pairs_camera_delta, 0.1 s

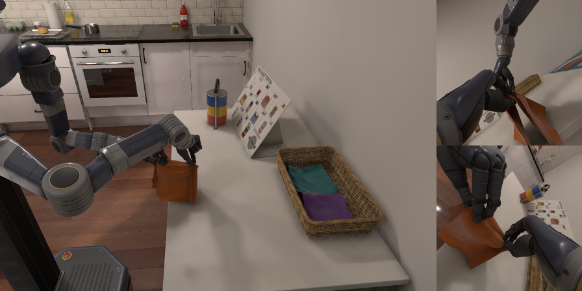R -93 59 1043, 27 79 55, -8 -56 83, 0, tips 17 45 122, 24 55 125, 6 55 125, -10 43 56, -22 41 51. L -193 57 1035, 77 61 18, -59 59 55, 0, tips 15 -37 125, 24 -50 126, 9 -51 126, -10 -43 56, -22 -42 51. Base. Camera 1604, 0 -83 -55

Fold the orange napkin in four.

R: position x=+0 y=-11 z=-12 rotation rx=+0.0 ry=+0.1 rz=-0.1 thumb thumb_x=+0 thumb_y=+14 thumb_z=-6 index index_x=-2 index_y=-8 index_z=-3 middle middle_x=-1 middle_y=-8 middle_z=-4 ring ring_x=+0 ring_y=+0 ring_z=+0 little little_x=+1 little_y=+0 little_z=+1 | L: position x=+1 y=-10 z=-13 rotation rx=+0.4 ry=-0.6 rz=+0.2 thumb thumb_x=+2 thumb_y=-25 thumb_z=-10 index index_x=-3 index_y=+11 index_z=-5 middle middle_x=-4 middle_y=+12 middle_z=-7 ring ring_x=+0 ring_y=+1 ring_z=+0 little little_x=+1 little_y=+1 little_z=+1 | base forward=+0 left=+0 turn_left=+0.0
